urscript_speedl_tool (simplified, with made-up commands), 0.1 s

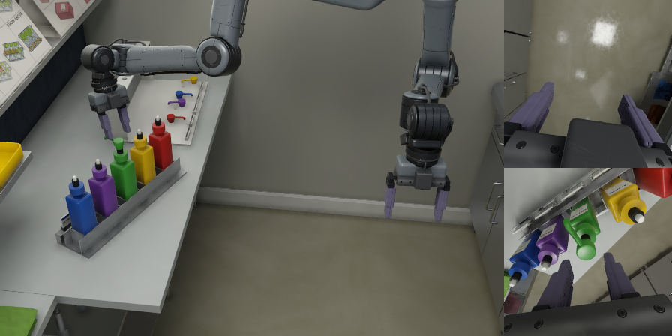R -366 908 1386, 16 97 -20, 77 0 63, 44. L 351 823 954, -1 99 -17, -100 0 7, 94. Base. Camera 1183, 1 60 80, 100 -1 0

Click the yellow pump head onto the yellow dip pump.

right: speedl(in_tool([0.000, 0.000, 0.000, 0.00, 0.00, 0.00]), a=5)
right: rq_move(135)
left: speedl(in_tool([0.000, 0.000, 0.000, 0.00, 0.00, 0.00]), a=5)
left: rq_move(0)
set_base([-0.003, -0.016, -0.04])
